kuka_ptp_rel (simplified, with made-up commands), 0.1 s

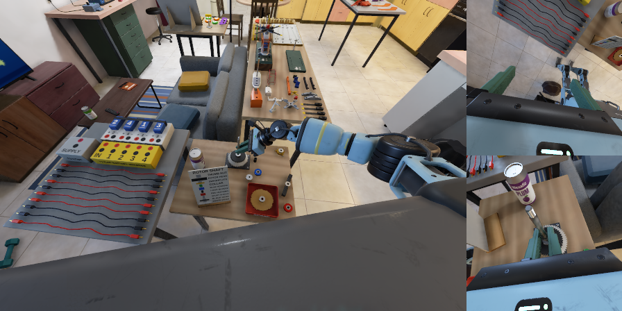R joints 84 37 -86 77 -69 35 -58, 580 -105 100, 21 71 -67, 96 -28 0, 14. L joints 43 118 7 117 126 -100 27, 309 430 510, 0 0 -100, 0 -100 0, 110. Torso joints 433. Base. Head -9 55. Camera 171 -12 652, 56 -9 -82, -16 -99 0

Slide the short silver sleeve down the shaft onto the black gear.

R: PTP_REL {A1 -0.59, A2 -0.39, A3 0.27, A4 -0.81, A5 0.26, A6 -0.03, A7 -0.89}
R: GRIP(9.7)
